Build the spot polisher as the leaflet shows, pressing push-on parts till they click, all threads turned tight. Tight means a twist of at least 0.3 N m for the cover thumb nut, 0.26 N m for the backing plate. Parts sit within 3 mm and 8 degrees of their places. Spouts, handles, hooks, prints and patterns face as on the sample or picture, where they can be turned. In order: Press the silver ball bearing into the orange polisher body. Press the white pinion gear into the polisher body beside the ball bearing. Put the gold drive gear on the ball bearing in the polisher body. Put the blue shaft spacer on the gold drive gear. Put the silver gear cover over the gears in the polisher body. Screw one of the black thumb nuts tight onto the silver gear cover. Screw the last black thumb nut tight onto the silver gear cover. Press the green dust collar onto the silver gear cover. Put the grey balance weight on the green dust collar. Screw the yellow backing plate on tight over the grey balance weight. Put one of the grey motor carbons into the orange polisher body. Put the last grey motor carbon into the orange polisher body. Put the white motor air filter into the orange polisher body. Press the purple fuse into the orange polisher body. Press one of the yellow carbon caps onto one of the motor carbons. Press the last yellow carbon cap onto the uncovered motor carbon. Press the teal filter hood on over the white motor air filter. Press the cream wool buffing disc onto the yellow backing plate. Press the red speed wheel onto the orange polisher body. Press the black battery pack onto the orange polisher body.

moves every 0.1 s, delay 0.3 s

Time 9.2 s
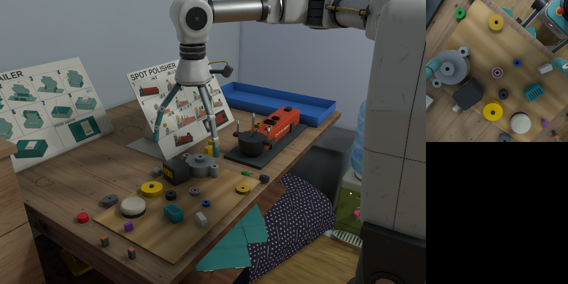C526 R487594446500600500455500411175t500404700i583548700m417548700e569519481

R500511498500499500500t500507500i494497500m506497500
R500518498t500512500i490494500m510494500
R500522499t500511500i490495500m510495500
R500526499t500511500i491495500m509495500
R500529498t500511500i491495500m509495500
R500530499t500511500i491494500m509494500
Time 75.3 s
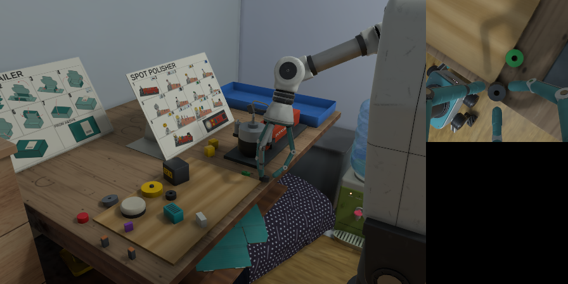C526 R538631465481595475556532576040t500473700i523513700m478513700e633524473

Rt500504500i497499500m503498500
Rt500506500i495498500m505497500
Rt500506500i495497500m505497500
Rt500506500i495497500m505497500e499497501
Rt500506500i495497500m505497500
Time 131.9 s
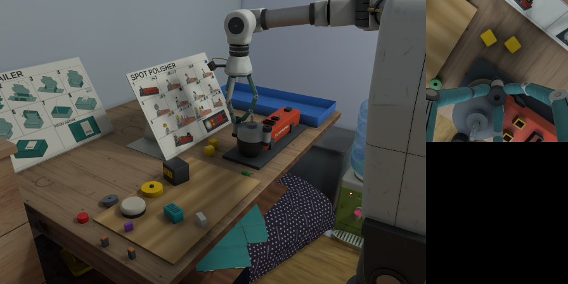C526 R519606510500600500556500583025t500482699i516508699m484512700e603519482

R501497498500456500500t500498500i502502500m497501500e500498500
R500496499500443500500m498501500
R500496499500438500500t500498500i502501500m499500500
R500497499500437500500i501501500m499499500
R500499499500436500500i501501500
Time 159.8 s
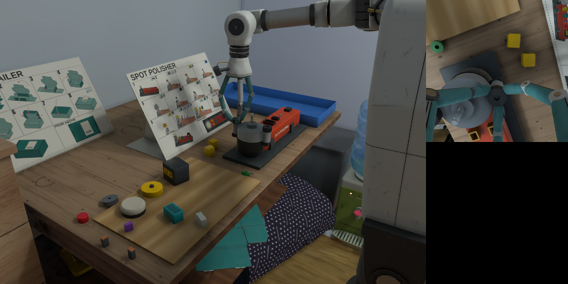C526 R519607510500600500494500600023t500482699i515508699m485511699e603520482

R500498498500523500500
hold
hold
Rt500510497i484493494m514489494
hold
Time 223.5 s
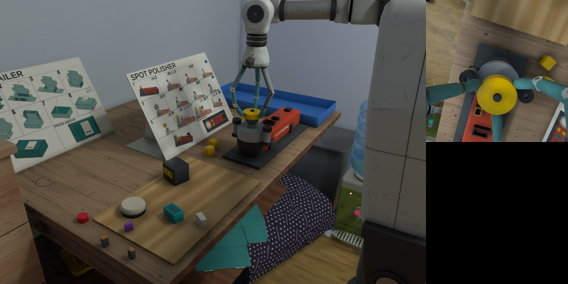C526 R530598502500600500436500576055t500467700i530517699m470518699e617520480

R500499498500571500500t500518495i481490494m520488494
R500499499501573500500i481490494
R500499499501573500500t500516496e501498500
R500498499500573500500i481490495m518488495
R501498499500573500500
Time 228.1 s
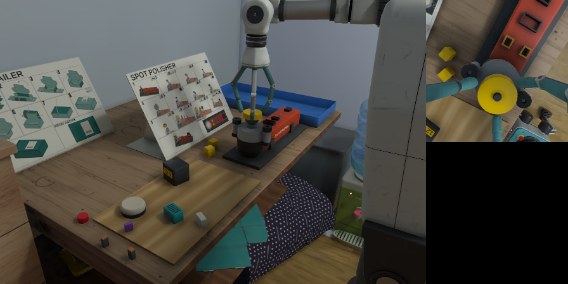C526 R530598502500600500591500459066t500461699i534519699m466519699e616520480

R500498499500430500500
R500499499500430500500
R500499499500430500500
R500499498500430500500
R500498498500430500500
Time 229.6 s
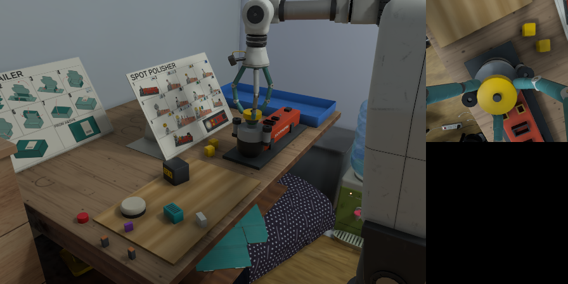C526 R530598502500600500509500600055t500467699i530515699m472519700e617519480

R500498499500568500500t500514497i477496495m514482495
R501498498500568500500i474505495m510474495
R502498497500567500500i475513496m505468495
R502498496500562500500t501514496i478518497
R502497495500554500500
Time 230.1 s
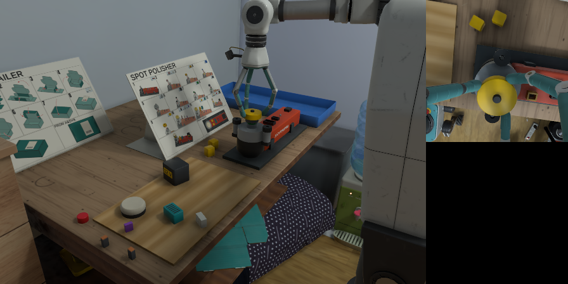C526 R530598502500600500588500547052t500468699i531501698m482529698e616519480

R500497495500536500500t501512497i488517499
Rt501517496i486511499m501459495
R497497496t501519496i493502500m501463496
Rt500518497i496486498m504475497
Ri495486497m498478499
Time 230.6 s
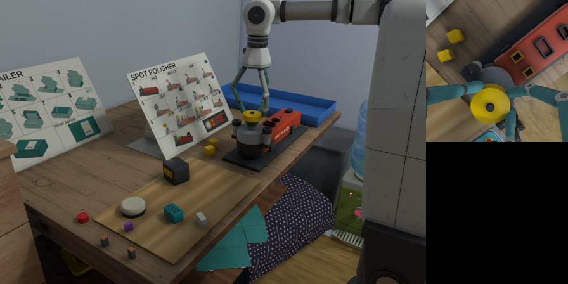C526 R531598502500600500596500473041t500470698i511516696m489529697e617520479

Rt500513497i495491497m502489499
Rt500505499i498499499m499495500
Rt500500499i499503500m499501500
Rt500499500i500502500m498500500
Rt500498500i501501500m497500500
Rt500498500i502501500m495501500
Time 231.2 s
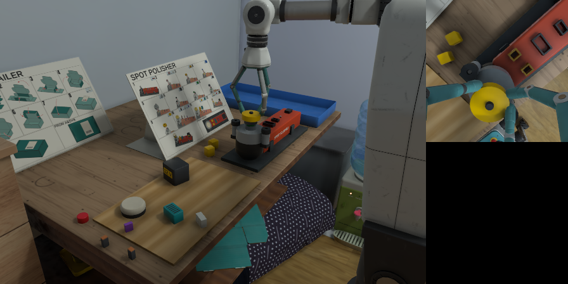C526 R531598502500600500595500470039t500469699i512515697m495527696e617520479

Rt500494500i507502501m488501502
Rt500489500i518505501m477506503
Rt500492501i518503502m469498504
Rt500498501m472495503
Rt500502500i505499501m482495501
Rt500503500m498493500
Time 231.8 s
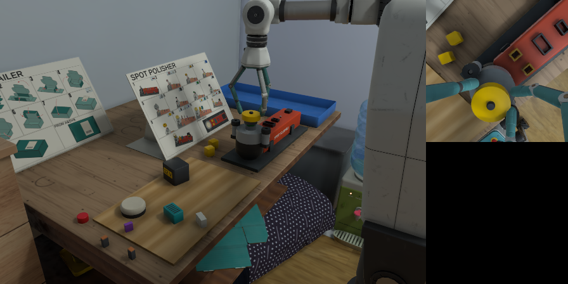C526 R531598502500600500595500470057t500461699i521520698m486532696e617520480

Ri502499500m506494500
Ri501500500
Rm506497500
Rm506497500
Rm506497500
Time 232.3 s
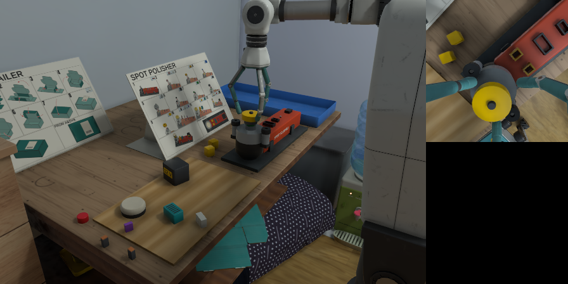C526 R530598502500600500595500470071t500460699i534520699m460523699e617520480

Rm507496500
hold
Rm508496499
Rm508495499
R499499497m509495499
R497499493m509495499
R496499490m509495499
R496499490m508495499
R497499492m505494499
Rm502495499
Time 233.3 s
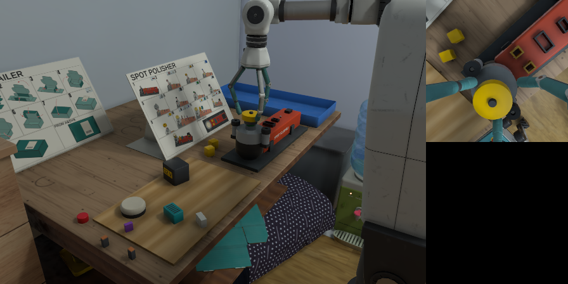C526 R530598500500600500595500470067t500460699i534520699m466521700e617520480

Rm500497499
Rt500503500i498499500m501498500
Rt500505500i496497500m500500501
Rt500505500m499500501
Rt500505500i496497500
Rt500505500i496498500m499500500
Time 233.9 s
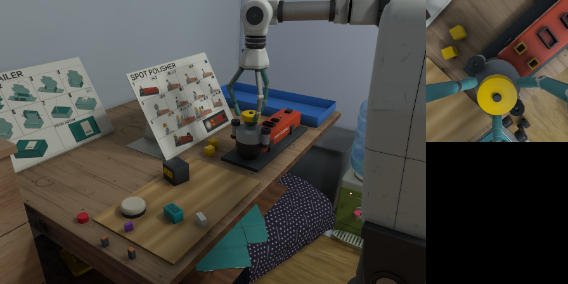C526 R529598498500600500595500470063t500461700i534520699m470517699e616520480

Rt500501500i496498500
Rt500504499i495498499m505497499
Rt500510498i488493497m513493497
Rt500516496i481489495m519489495
Rt500516496i481488494m519489495
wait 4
R500498499500501500500
R500498499500507500500
R500499498500512500500
R501499498501511500500
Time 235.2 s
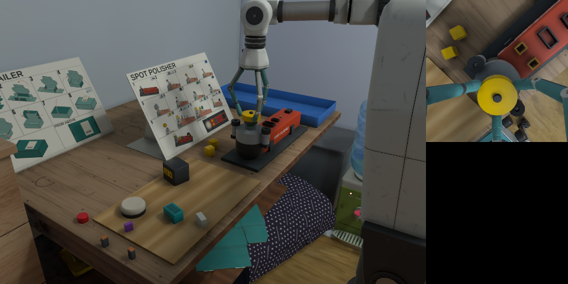C526 R529598499500600500595500470052t500468699i528516699m472516699e616520480

R501499499
Ri478492495m514486496
hold
R501499500500501500500i477493495m513484496
R501499500500502500500
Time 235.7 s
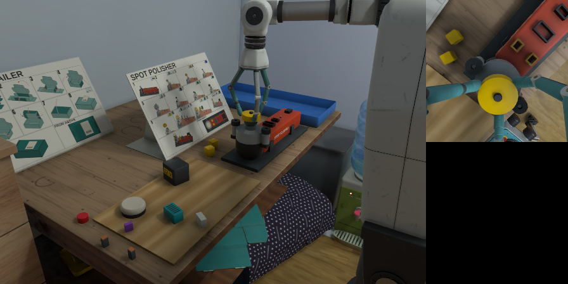C526 R529598498500600500591500459052t500468699i531514699m474518699e616520480

R501499500500507500500
R501499500500512500500i476494494m513483495
R501499500500511500500
Ri475497494m511481495
Rm509480496
Ri474499495m509479496
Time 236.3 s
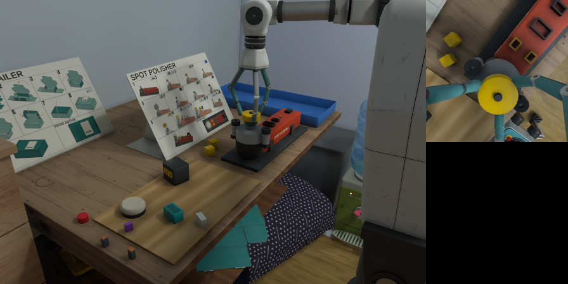C526 R529598498500600500588500453052t500469699i532513699m475519699e616520480

Ri473500494m508478495
Rt501511498i480499496m509489497
Rt500504499i493500499m502494499
Rt500499500i501500500m499500500
Rt500499500i501501500m499500500
R501496499t500498500i502501500m499500500
R501485499t500498500i502502500m498500500
R499472497t500495500i504504500m494501500
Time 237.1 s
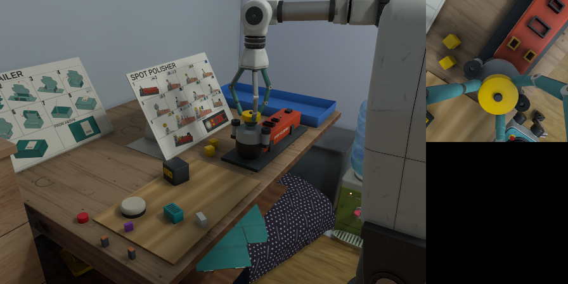C526 R529598498500600500587500451054t500467699i533513699m475521699e616520480

R493464487500501500500t500495500i502504500m492500500e497489501
R485465475t500503500i495502500m500495500
R476481461500502500500t500511500i489498500m508492500
R469499452t500511500i489496500
R466511447500502499500t500511500i490495500m510494500
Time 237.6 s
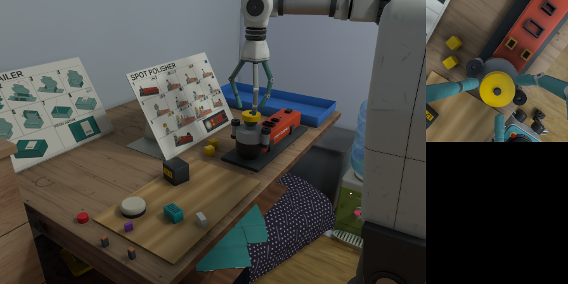C526 R528591498500600500586500449065t500461699i536517699m468522699e616518480

R465515445500502499500t500510500i490494500m509494500
R465515445500503500500t500503499i495498499m505497499
R466516445t500500501i499500500m500499500
R466516446500503501500t500500501i499500500m501500500e459504502
R466516446500503500500t500507498i492495498m508496498e454504500
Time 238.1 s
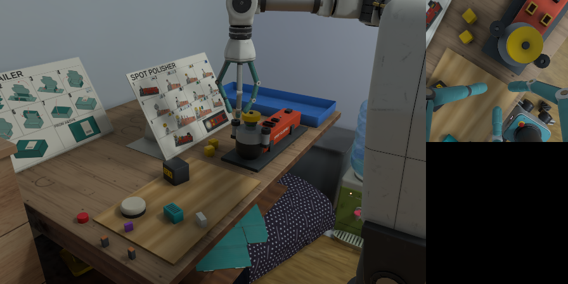C526 R515590478500600500585500447033t500478699i520512699m480511699e604517482

R466516445500503500500t500502500i499499501m501500501e452505498
R466516445500503500500t500502500i499499500m501499500e451507496
R466516446500503501500t500507499i493496498m507496498e450508493
R466516446499503501500t500499500i501500500m499500500
R466516446499503500500
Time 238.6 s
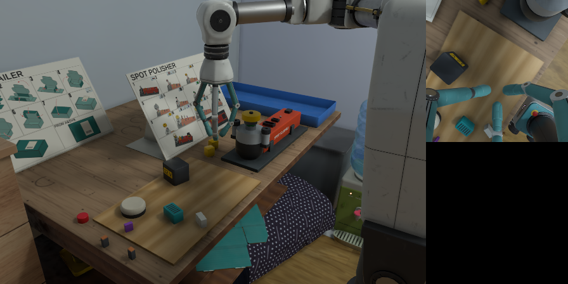C526 R498598453501600501582500443023t500482699i515509699m485509699e578520483

R466516446500503500500i505503502m495503502
R466516446500503501500
R466516446500503501500
R467516446
R466515446500502501500e450510470
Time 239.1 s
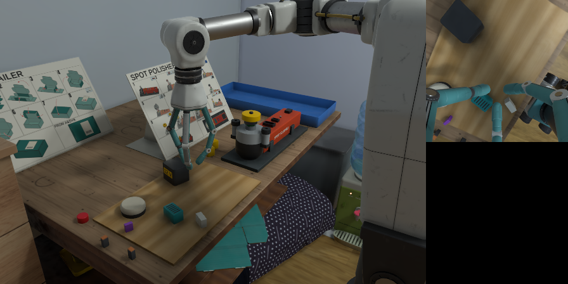C526 R484605432501600500579499439024t500481699i516509699m484509699e558523478

R466516446500503500500
R466516446
R467517447500502501500
R469518450500502501500
R477521462
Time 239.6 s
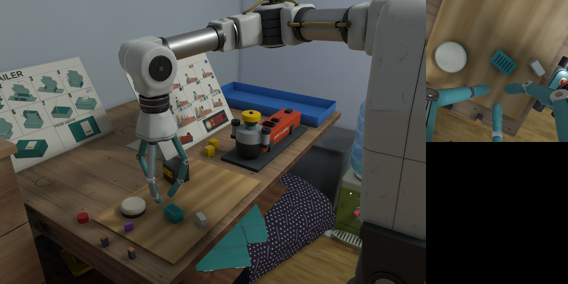C526 R469613408501600500577500436025t500481699i516509700m484509699e534528466

R485523475
R493517488
hold
hold
R501500499
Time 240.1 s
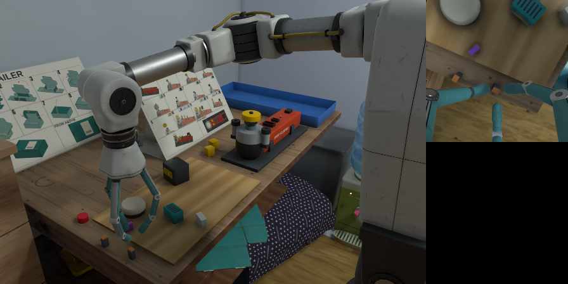C526 R456622390501600500575499434025t500481699i516509700m484509699e518535451

hold
hold
hold
hold
hold
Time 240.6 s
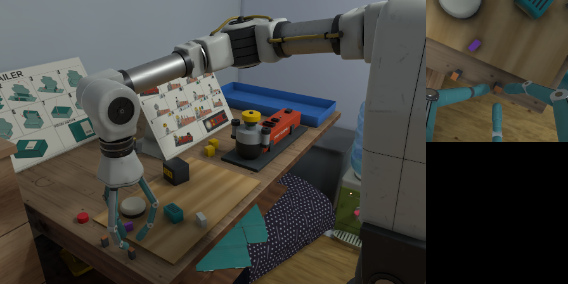C526 R455624389500600500575500434025t500481699i516509700m484509699e518536450

hold
R501507499500501500500
R501514499
R501519499500501500500
R500517499t500502500i498499500m502499500
R500511499t500504500i496497500m504497500
R500506498i496497500m504497500
Rt500504500i496498500m504498500
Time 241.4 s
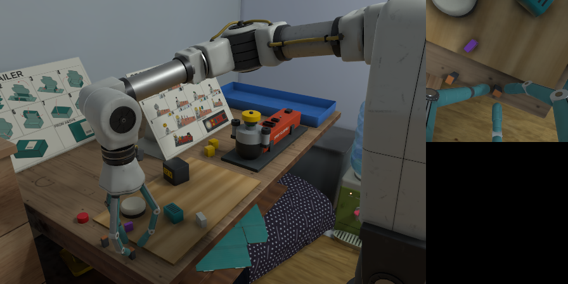C526 R456629389500600500574500433025t500481699i516509700m484509699e518538450

Rt500504500i495498500m504498500
Rt500504500i495498500m504498500
Rt500504501i499500500m501500500
Rt500501500i498499499m502499499
R501497499t500503498i492496497m508496497
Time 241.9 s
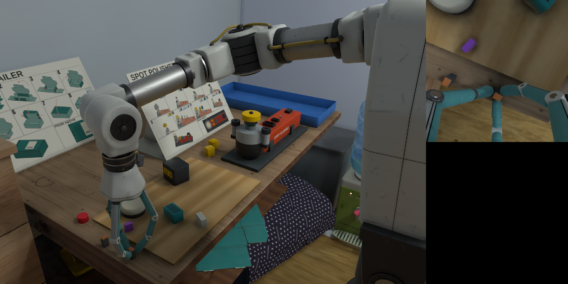C526 R456632388500600500574500433011t500488699i510506700m489506700e518540449

R501488500500501500500t500504498i491494497m509495497
R502476503500502500500i492495497
R509467514500504500500i492497497m508497497
R518465528500507500500
R526469541500510500500
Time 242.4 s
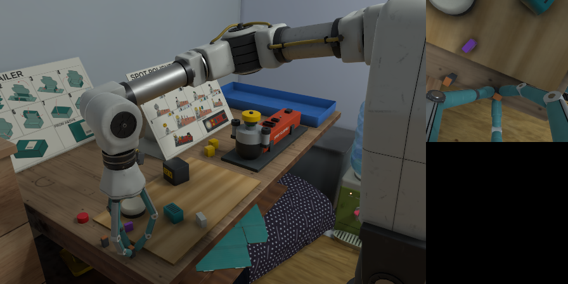C526 R456629389500600500574500433009t500489699i510505700m490505699e518539449

R531475548500513500500
R533479552501514499500
R534480553501515499500e548485536
R533480553500516499500e550485533
R533481552500517500500e554486531
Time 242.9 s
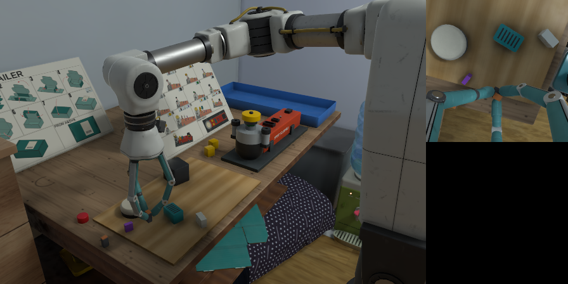C526 R465617404499600500564500423009t500489699i510505700m490505699e529532461

R533481552500518500500
R533480552500519499500
R534480552500520499500
R534481553501520499500
R534481553501520499500
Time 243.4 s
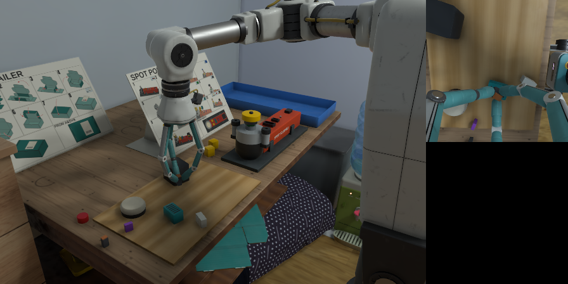C526 R480608428499600500543500410009t500489699i510505700m490505699e552526476

R533480553500520499500
R533480552500521499500
R533480553500521500500e551490504
R533480552501521500500
R533480553501520500500
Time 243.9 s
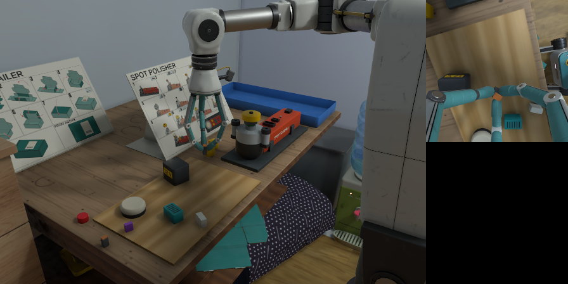C526 R495600452500600500513500401009t500489699i510505700m490505699e576522483

R534481552501520499500
R533480553500519499500
R533480553500518499500
R533481552500518500500
R534483553501517500500
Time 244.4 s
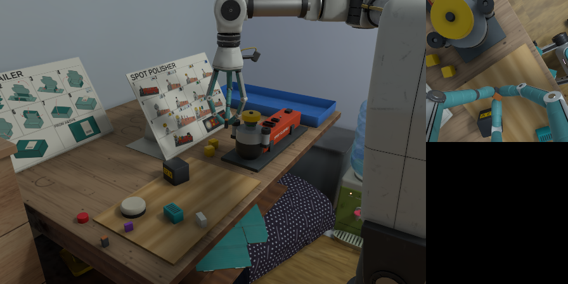C526 R512591478500600500478500402009t500489699i510505700m490505699e601518483

R534485553501516500500
R535490554501515499500
R534498553501514499500e517498496
R530515547501513500500
R524531537501511500500
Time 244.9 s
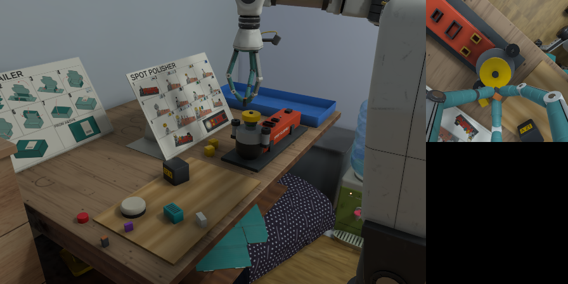C526 R526585500500600499456499410009t500489699i509505700m490505699e611517481

R515546522
R507552510
R502547501501501500500
R500536498
R500520498
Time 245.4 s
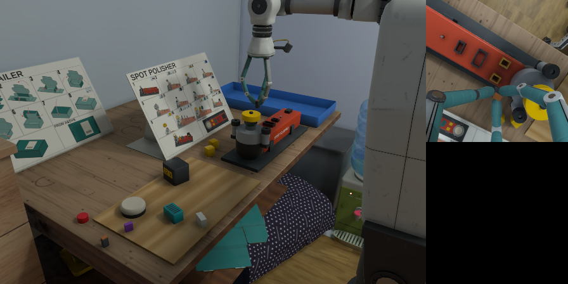C526 R537599517500600499442500418009t500489699i509505700m490505699e617520479

R500508498
hold
hold
hold
hold
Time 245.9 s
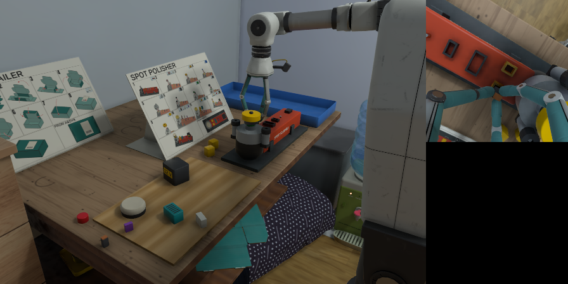C526 R537609517500600500442500419009t500489699i509505700m490505699e617522479

hold
hold
R499497499t500504498i491498497m508498497
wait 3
R501501498500501500500
R502503498500502500500
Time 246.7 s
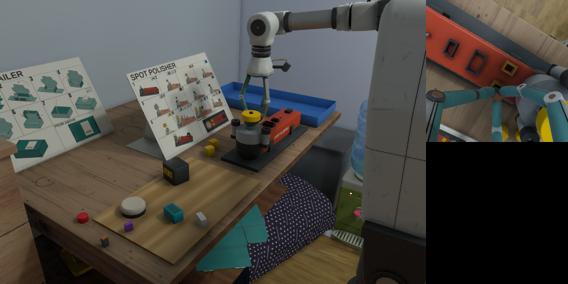C526 R537608518500600500442500419009t500490698i509506700m490506699e616522480

R502504498
R501503498
R500502498
R500502498
hold
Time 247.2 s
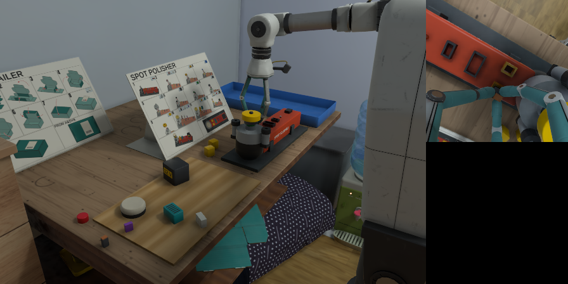C526 R537610517500600500440500420009t500490698i509506700m490506699e617523479

hold
hold
R500501499
R500503499
R500505498
R501505498t500502500i494497498m506499499
